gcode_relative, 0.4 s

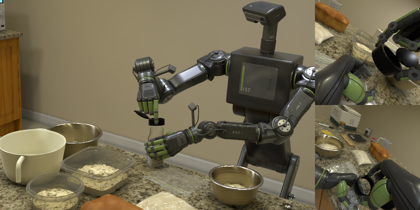R 652 -182 1083, 9 30 -95, 85 48 23, 33, tips 15 13 124, 15 78 125, 6 45 62, -10 43 56, -22 41 51. L 666 -196 989, 18 -92 -36, -98 -18 -2, 33, tips 16 -16 123, 20 -62 124, 5 -65 125, -13 -72 121, -28 -75 109. Camera 2110 645 1694, -83 -47 -31, -51 86 6

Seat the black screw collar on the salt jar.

T1 G91 G1 X4.6 Y5.0 Z-7.3 A-0.7 B-0.8 C3.2 S17.9
T1 M100 (thumb) -0.9 -0.1 0.9
T2 G91 G1 X0.0 Y0.0 Z0.0 A0.0 B0.0 C0.0 S18.0
